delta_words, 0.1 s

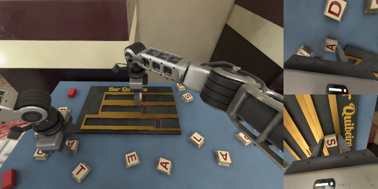R -20 434 414, 1 100 0, 2 0 100, 48. L -246 445 192, 0 100 0, -9 0 100, 33. Base. Head 0 46. Camera 467, 0 72 70, 100 0 0

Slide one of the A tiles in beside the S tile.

R away 1 open 1 L right 0 tipaway 0 close 11
